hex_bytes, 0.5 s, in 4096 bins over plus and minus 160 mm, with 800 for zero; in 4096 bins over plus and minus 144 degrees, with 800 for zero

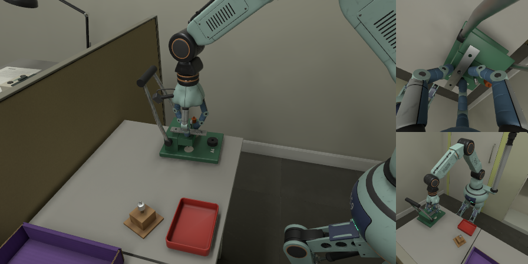R -26 453 681, 0 100 1, 19 -1 98, 30, tips 0 -27 147, 17 12 145, -17 12 145. Base. Camera 557, 0 57 82, 100 0 0

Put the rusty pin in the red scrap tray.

8029C96E1800806664B288008117F28228078027DE800809800800800
